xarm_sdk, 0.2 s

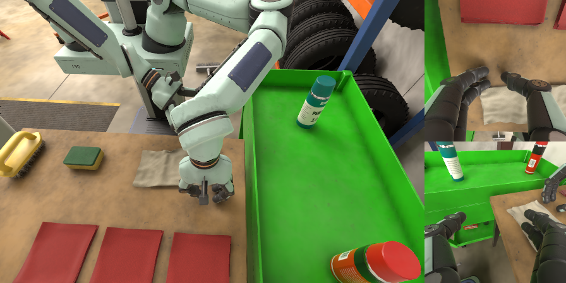R 424 356 864, 26 79 -56, 95 -31 0, 120, tips 0 -73 177, 15 70 178, -15 70 178. L 655 394 825, 0 0 -100, 12 -99 0, 22, tips 0 23 177, 15 -22 178, -15 -21 179. Camera 872 433 1345, -60 -6 -80, -8 100 -2
right.set_servo_cartesian([423.5, 356.0, 864.0, 179.6, -55.8, 72.3])
right.set_gripper_position(670)
right.move_thumb(0.0, -72.6, 176.5)
right.move_index(15.2, 70.1, 177.9)
right.move_middle(-15.2, 69.7, 178.4)
left.set_servo_cartesian([655.3, 393.8, 825.3, 179.8, 0.1, 6.9])
left.set_gripper_position(122)
left.move_thumb(0.0, 22.9, 177.0)
left.move_index(15.2, -21.8, 178.2)
left.move_middle(-15.2, -21.4, 178.6)

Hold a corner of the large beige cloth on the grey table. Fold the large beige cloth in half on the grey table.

right.set_servo_cartesian([423.3, 355.7, 864.1, 179.6, -55.9, 72.3])
right.set_gripper_position(668)
right.move_thumb(0.0, -71.8, 176.0)
right.move_index(15.2, 70.5, 177.8)
right.move_middle(-15.2, 69.2, 178.2)
left.set_servo_cartesian([649.1, 395.2, 826.1, 179.8, 0.0, 7.0])
left.set_gripper_position(124)
left.move_thumb(0.0, 22.8, 177.0)
left.move_index(15.2, -21.4, 178.3)
left.move_middle(-15.2, -21.7, 177.9)
